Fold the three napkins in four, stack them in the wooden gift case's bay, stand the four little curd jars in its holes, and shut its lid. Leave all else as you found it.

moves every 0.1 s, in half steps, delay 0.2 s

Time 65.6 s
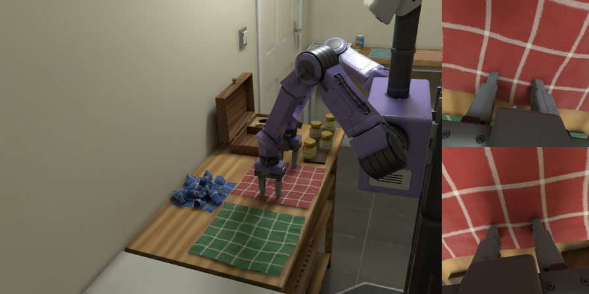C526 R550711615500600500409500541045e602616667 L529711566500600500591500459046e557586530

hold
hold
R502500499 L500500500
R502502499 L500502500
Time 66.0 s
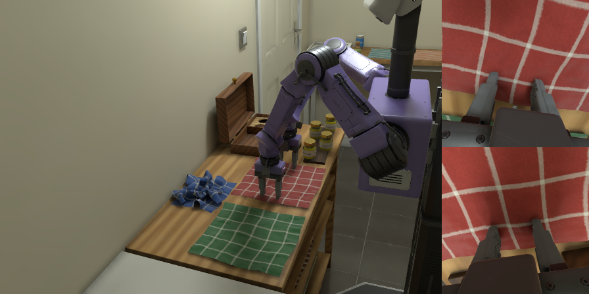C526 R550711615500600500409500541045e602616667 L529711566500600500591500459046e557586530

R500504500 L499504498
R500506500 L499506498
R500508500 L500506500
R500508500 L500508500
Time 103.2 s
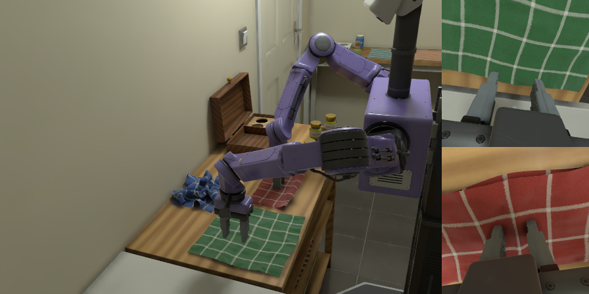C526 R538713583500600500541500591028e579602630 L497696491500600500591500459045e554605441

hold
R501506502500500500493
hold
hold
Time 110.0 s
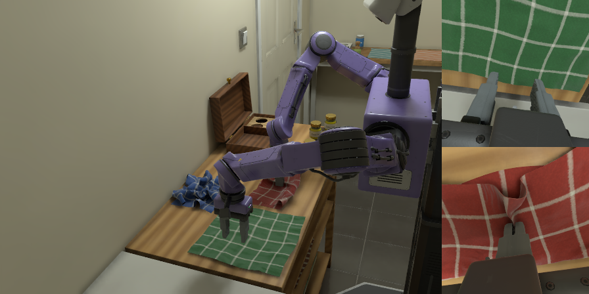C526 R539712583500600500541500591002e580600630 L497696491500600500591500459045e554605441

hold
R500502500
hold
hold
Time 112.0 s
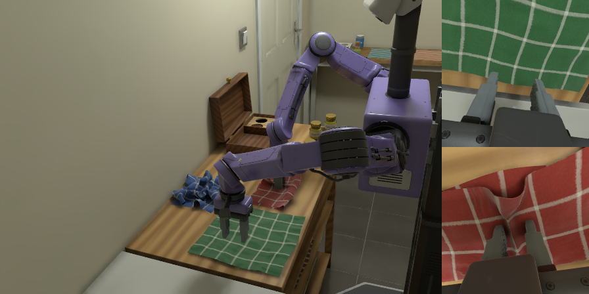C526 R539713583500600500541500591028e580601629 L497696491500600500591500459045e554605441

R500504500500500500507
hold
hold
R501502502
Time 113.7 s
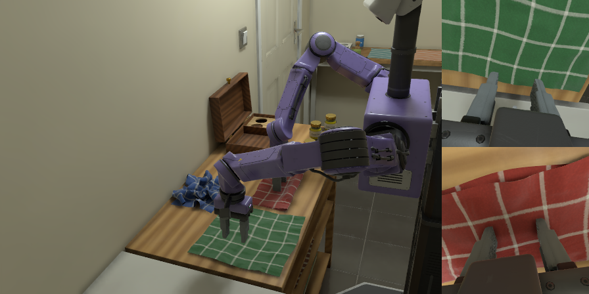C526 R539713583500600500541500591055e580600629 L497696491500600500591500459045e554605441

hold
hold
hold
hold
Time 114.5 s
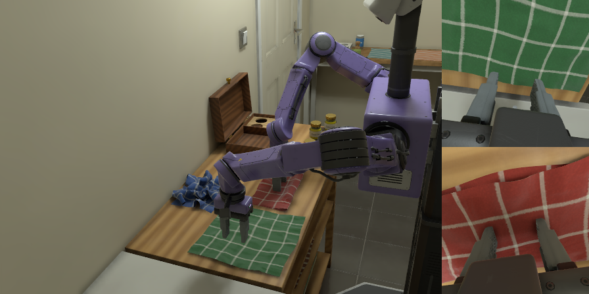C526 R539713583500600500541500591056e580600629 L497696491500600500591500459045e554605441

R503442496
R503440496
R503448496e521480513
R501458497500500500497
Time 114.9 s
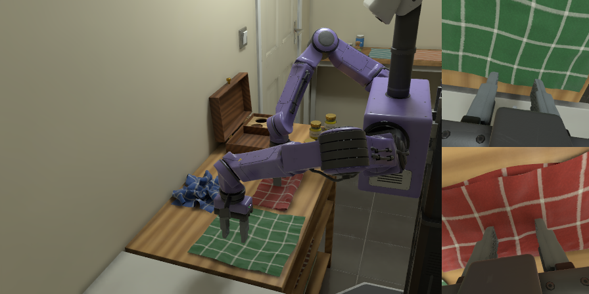C526 R539705583500600500541500591052e583595630 L497696491500600500591500459045e554605441

R501474497499500498497
hold
hold
hold
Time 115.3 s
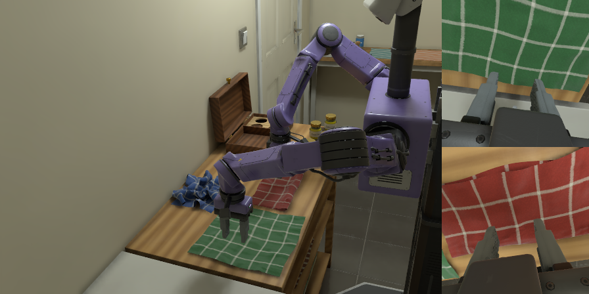C526 R539699582500600500541500591049e586594631 L497696491500600500591500459045e554605441

hold
hold
hold
hold
hold
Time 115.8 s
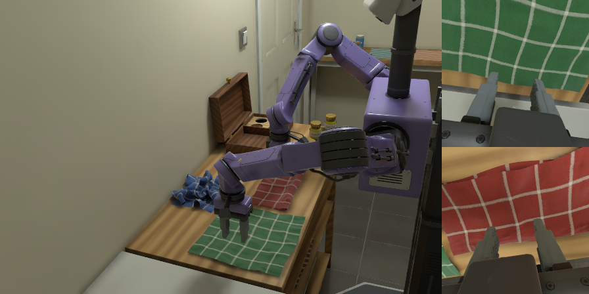C526 R539698582501600500541500591049e585594632 L497696491500600500591500459045e554605441

hold
R501500497 L503500510499506498500
R502500492 L504500520499512498500
R502500483501500502500 L507502537499522498500
R503500476 L508502551502530499500
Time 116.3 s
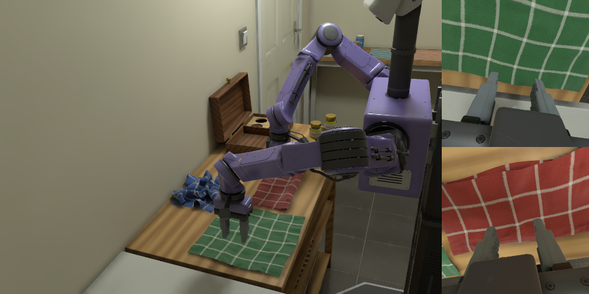C526 R539698582501600500541500591049e585594631 L497696492500600500591500458045e554605442

R504500470 L511504560502538499500
R504502466501498502497 L512504567502544499497
R505502463 L513504573502548499500
R505502463 L513504577502548499500
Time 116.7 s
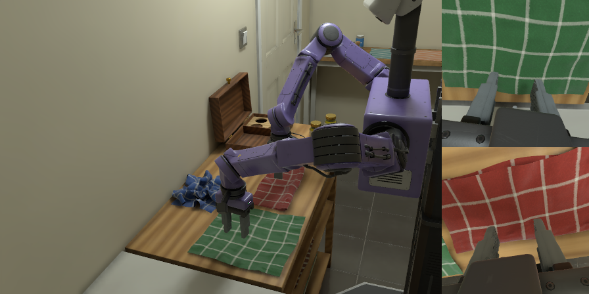C526 R540698579500600500541500591049e585593629 L498696498501600499584499446045e551604445

R505502463 L513504577502548499500e464500538
R505502463 L513504577502548499500e465502540
R505500463 L513504577502548499500
R505500463499502503500 L512504576502548499500
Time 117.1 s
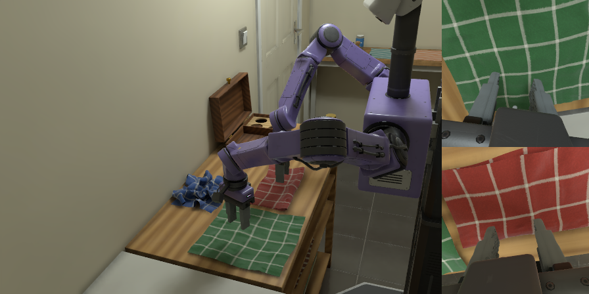C526 R540699572499600501540500592047e583593623 L501697511501600499565499424042e544603453

R505500463 L513502577502548499500
R505502463 L513502577502548499500
R505502463e491504475 L515502576502548499500
R505502463501500502497e491506475 L515504576502548499500
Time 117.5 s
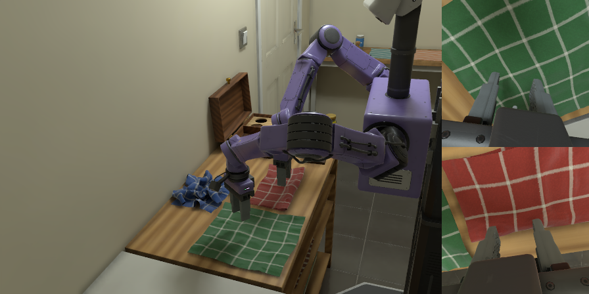C526 R541699566498600501541500591046e582593618 L502697523502600499543498410042e539603461

R504500461 L514504575502548499500
R505500463501500502497 L513504577502548499500
R505500463 L515504576502548499500
R505502463 L515504576502548499500
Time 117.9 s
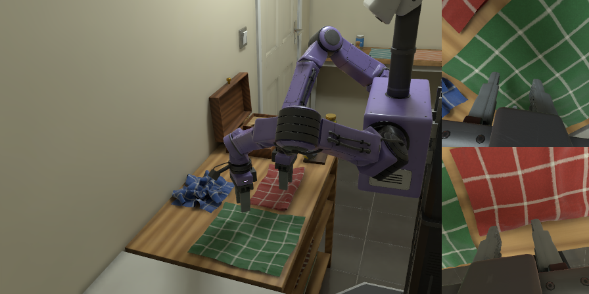C526 R541699561498600501541500591042e581593614 L505698535502600499518499402042e534603470

R504502466 L515504576502548499500e474518553
R501502470 L512504576502548499497
R501502470 L512506576501548497500
R500506468501500502497 L516508574501548497500
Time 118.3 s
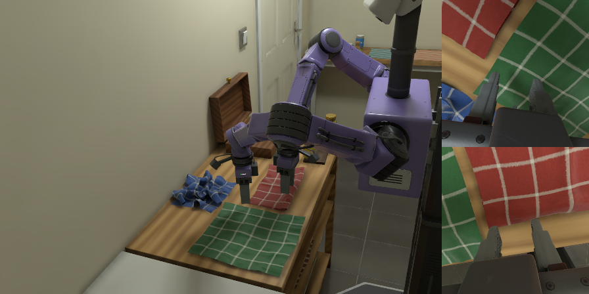C526 R542699555497600501541500591042e580594610 L507699547503600499492499400042e530605479

R494516469 L521518564502544499500
R489526472 L527528549502536499500
R482532485 L529534527502524499500
R479532496 L526534511
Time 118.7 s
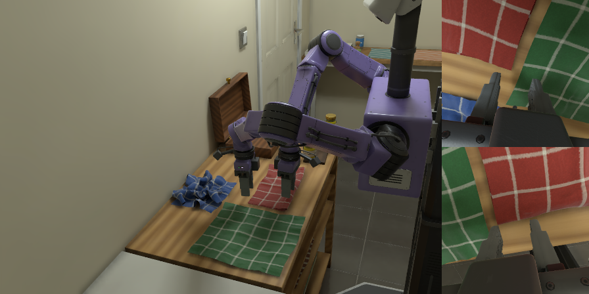C526 R542700551497600502541500591039e580595606 L509700557504600498469499405039e528607486

R483524503 L519526501
L511514499
hold
hold
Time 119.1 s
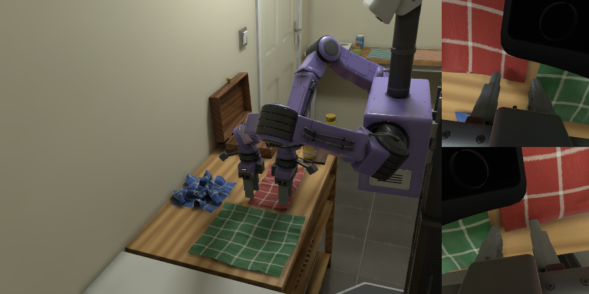C526 R539705549497600502541500591039e577599603 L513705560504600498459500409039e527610489

hold
hold
hold
hold
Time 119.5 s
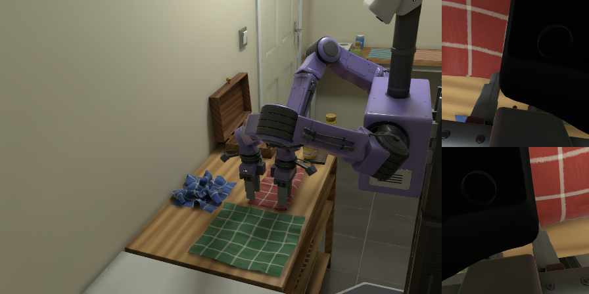C526 R539706549497600502541500591039e577599603 L514706560504600498459500409039e527610489

R500500500
hold
R500502500e495508507 L500502500
R499508498e492514511 L499508498501500502500
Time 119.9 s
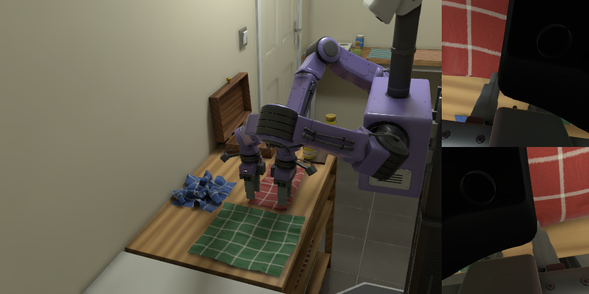C526 R539706549497600502541500591039e577599603 L514706560504600498460500409039e527610489

R497516499500500500497e488522511 L499516498501500502497
R496522497e484526509 L498524497
R495526496499498498500e484528509 L500526496501500502500
R495526496e484530509 L499526494
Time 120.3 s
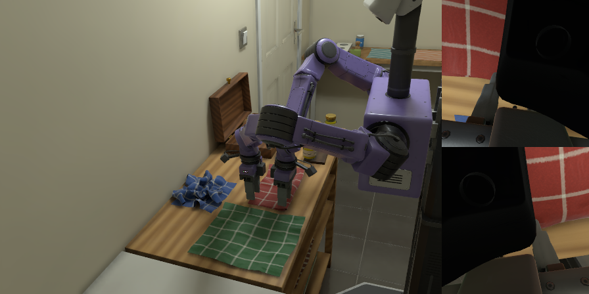C526 R538707549497600502541500591036e575602605 L513707560503600499460500409036e526611489

R496522497e486526508 L500522496
L499514498
R499506498
hold
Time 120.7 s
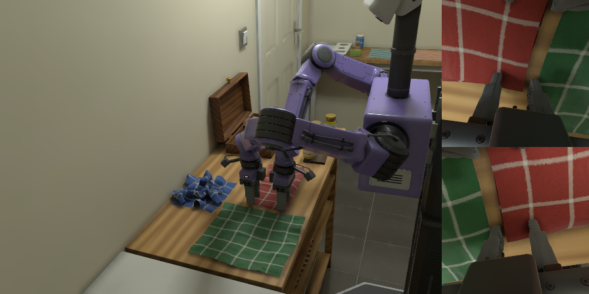C526 R538711548497600501540500592036e573605606 L513711559503600499460500409036e526612489

hold
hold
hold
hold
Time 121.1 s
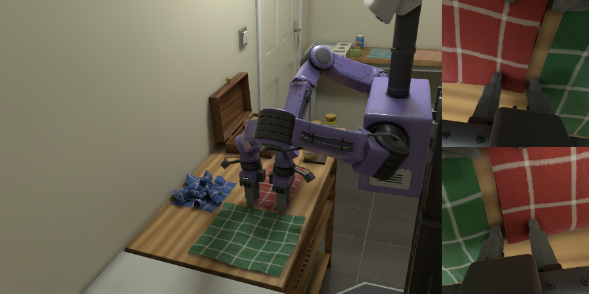C526 R537712548497600501540500592036e573606606 L513712559502600499459500409036e526613490

R501502502 L500502500
R500504500 L500506500
R500506500 L500508500
R500508500500500500496 L500508500500500500496
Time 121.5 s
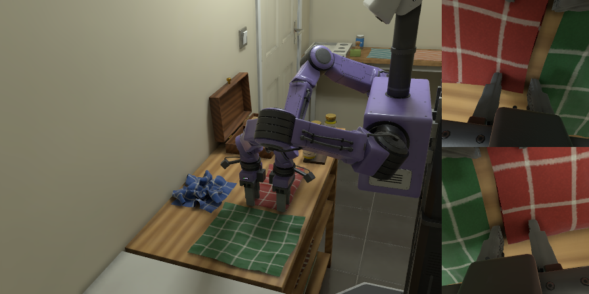C526 R537712548497600501540500592036e573606606 L513712559502600499459500409036e526613490

R501508502 L501508502
R502506503500502500496 L502508503501500502496
R503506505 L502508503
R503506505500500500496 L502508503500500500495
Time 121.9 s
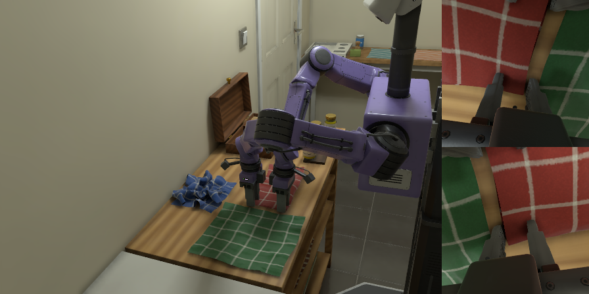C526 R538713548497600501540500592029e573607605 L513713559502600499459500409029e525613490

R501506506 L503506505
R501506506500500500496 L502506503499500498497
R501506506 L503506505
R501506506500500500496 L502506503497500499497
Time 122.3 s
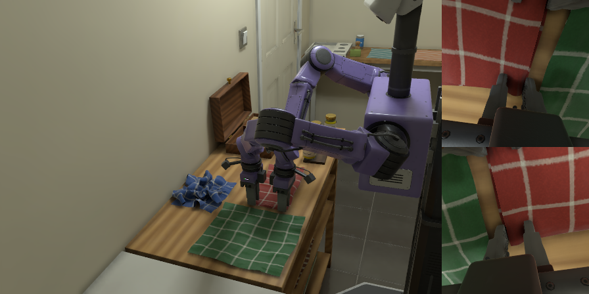C526 R538713549497600501540500592024e573607606 L513713560502600500459500409023e525613490

R502506508 L503506505
R502506508499500498496 L502506503498500501496
R502506508 L503506505500500500500
R502506508499500498496 L502506503500500500497
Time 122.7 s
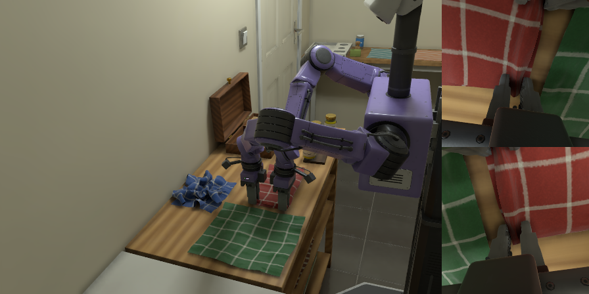C526 R538713550497600501540500592015e573606606 L514713561502600499459500409013e525613492

R504506507 L503506505
R504506507500500500497 L502506503499500498497
R504506507 L503506505
R504506507502500499497 L502506503
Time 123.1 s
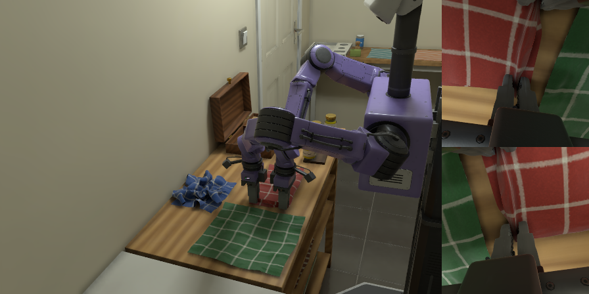C526 R538713550497600501540501592011e573606607 L514713561502600500460500409010e525613492

R504506507 L501506506
R502506508 L501506506500500500495
R502506508 L502506508
R502506508499500498500
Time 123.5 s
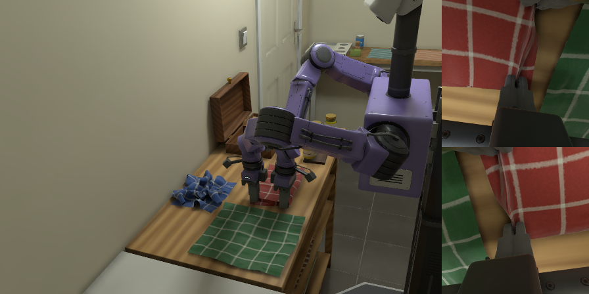C526 R539713551497600501540500592004e573605607 L515713562502600499459500409002e525613493

R503506505499500498490
hold
R502506503
hold
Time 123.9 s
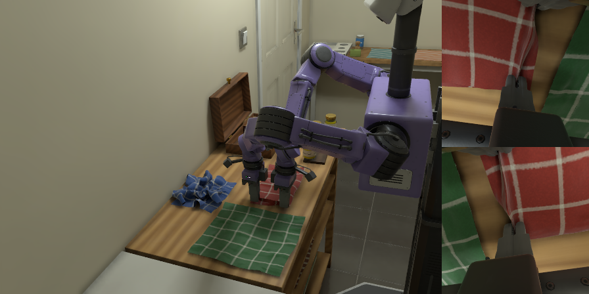C526 R539713552497600501540501591003e573605608 L515713563502600500460500409002e525613493

hold
hold
hold
hold
